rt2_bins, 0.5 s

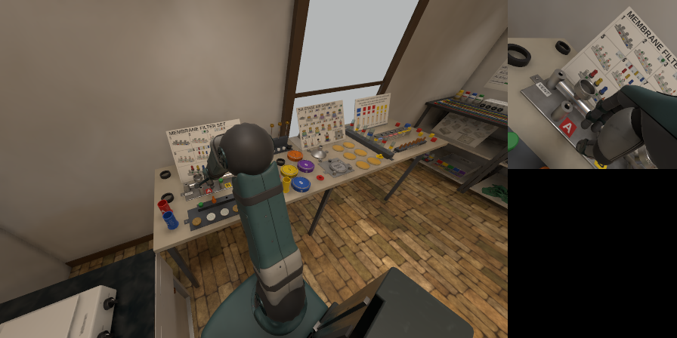R 603 -73 96, 7 -2 -100, 99 -15 7, 19, tips 15 31 124, 24 62 126, 6 69 125. Base. Head -38 41. Camera 7 121 709, 60 -47 -65, -62 -79 0

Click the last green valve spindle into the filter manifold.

0 104 187 110 131 140 154 163 128 128 128 127 130 127 128 128 128 128 128 128 128 128
